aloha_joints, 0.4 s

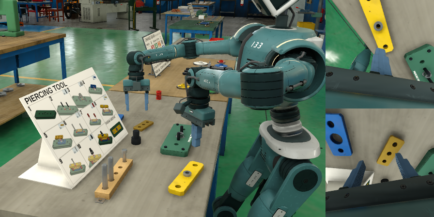R joints 76 43 -81 82 -89 82 -58, 523 -210 77, -4 21 -98, -99 -10 1, 68. L joints 100 58 -108 134 88 -80 106, 320 202 114, -1 1 -100, 51 -86 -1, 0. Torso joints 435. Base. Camera 457 1170 574, -3 -94 -34, -100 2 3
[1.752, 1.013, -1.882, 2.342, 1.538, -1.400, 1.846, 0.00, 1.328, 0.746, -1.416, 1.434, -1.559, 1.434, -1.014, 0.62, 0.435, 0.000, 0.000, 0.000]

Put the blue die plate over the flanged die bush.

[1.752, 1.013, -1.882, 2.342, 1.538, -1.400, 1.846, 0.00, 1.297, 0.617, -1.352, 0.976, -1.491, 1.356, -1.147, 0.67, 0.435, 0.000, 0.000, 0.000]
